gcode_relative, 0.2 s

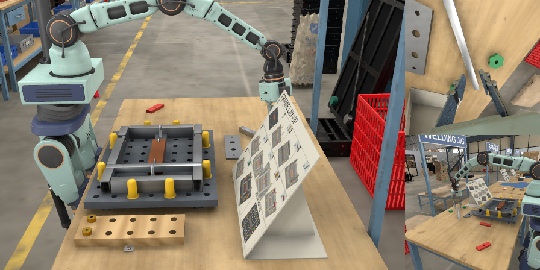R 729 -99 878, 13 -16 -98, 79 61 1, 40. Base. Camera 465 -1492 1523, 0 91 -42, 100 -1 -2

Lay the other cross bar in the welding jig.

G91 G1 X-3.4 Y2.5 Z-6.1
